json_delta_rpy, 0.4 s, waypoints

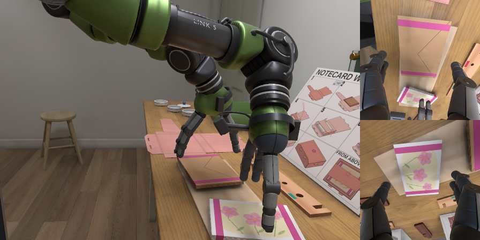R 341 -322 75, 0 1 -100, 55 84 1, 125, tips 0 -72 145, 12 70 147, -12 70 147. L 384 -117 74, -1 1 -100, 97 -23 -2, 126, tips 0 75 145, 12 -74 147, -12 -74 147. Base. Camera 19 -603 307, 48 83 -26, 87 -49 5

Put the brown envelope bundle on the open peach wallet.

{"right": {"position": {"x": 0.7, "y": 0.4, "z": -12.6}, "thumb": {"thumb_x": 0.0, "thumb_y": 0.9, "thumb_z": -0.1}, "index": {"index_x": 0.0, "index_y": 0.5, "index_z": -0.2}, "middle": {"middle_x": 0.0, "middle_y": 0.5, "middle_z": -0.2}}, "left": {"position": {"x": 0.9, "y": 0.5, "z": -16.5}, "rotation": {"roll": 0.0, "pitch": -0.1, "yaw": 0.0}, "thumb": {"thumb_x": 0.0, "thumb_y": -1.0, "thumb_z": 0.0}, "index": {"index_x": 0.0, "index_y": 1.0, "index_z": 0.0}, "middle": {"middle_x": 0.0, "middle_y": 1.0, "middle_z": 0.0}}, "base": {"forward": 0.1, "left": 0.0, "turn_left": 0.0}}
